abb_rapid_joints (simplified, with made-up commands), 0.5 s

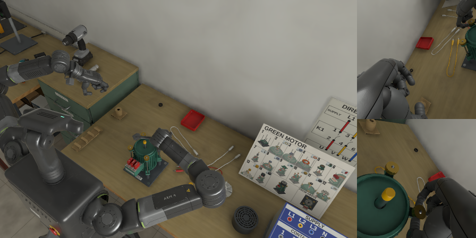R joints 109 43 -108 119 66 -54 57, 460 -85 172, 0 1 -100, 87 50 0, 8, tips 17 30 106, 20 62 108, 7 45 62, -10 43 56, -22 41 51. L joints 140 68 -109 115 107 -68 12, 420 246 352, 1 0 -100, -82 58 -1, 20, tips 17 -22 106, 17 -72 108, 6 -43 74, -10 -40 66, -22 -39 60. Torso joints 265. Base. Camera -146 -537 1225, 57 34 -75, 56 -83 5
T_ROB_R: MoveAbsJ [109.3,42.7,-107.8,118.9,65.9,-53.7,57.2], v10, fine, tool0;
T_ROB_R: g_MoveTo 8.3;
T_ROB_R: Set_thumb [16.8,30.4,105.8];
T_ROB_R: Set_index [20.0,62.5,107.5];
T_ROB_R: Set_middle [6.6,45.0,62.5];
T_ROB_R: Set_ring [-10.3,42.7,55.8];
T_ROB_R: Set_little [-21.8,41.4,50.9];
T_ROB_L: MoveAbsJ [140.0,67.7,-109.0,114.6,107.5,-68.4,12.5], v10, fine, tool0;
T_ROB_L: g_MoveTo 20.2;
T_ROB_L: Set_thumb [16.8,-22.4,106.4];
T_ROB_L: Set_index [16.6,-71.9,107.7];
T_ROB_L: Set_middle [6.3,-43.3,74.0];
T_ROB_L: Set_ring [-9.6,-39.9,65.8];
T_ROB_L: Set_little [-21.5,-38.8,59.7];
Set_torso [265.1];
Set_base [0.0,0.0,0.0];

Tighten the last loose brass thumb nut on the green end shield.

T_ROB_R: MoveAbsJ [109.5,37.6,-107.5,120.7,59.5,-67.8,81.5], v50, fine, tool0;
T_ROB_R: g_MoveTo 0.0;
T_ROB_R: Set_thumb [19.3,46.7,97.3];
T_ROB_R: Set_index [21.2,44.2,97.5];
T_ROB_R: Set_middle [6.6,46.0,61.5];
T_ROB_R: Set_ring [-10.4,43.5,55.1];
T_ROB_R: Set_little [-21.5,41.9,50.5];
T_ROB_L: MoveAbsJ [139.9,67.6,-109.1,114.6,107.4,-68.3,12.6], v10, fine, tool0;
T_ROB_L: g_MoveTo 20.3;
T_ROB_L: Set_thumb [16.8,-21.8,106.3];
T_ROB_L: Set_index [16.4,-72.4,107.4];
T_ROB_L: Set_middle [6.3,-43.7,73.4];
T_ROB_L: Set_ring [-9.7,-39.8,65.8];
T_ROB_L: Set_little [-21.4,-38.8,59.7];
Set_base [0.0,0.1,0.0];
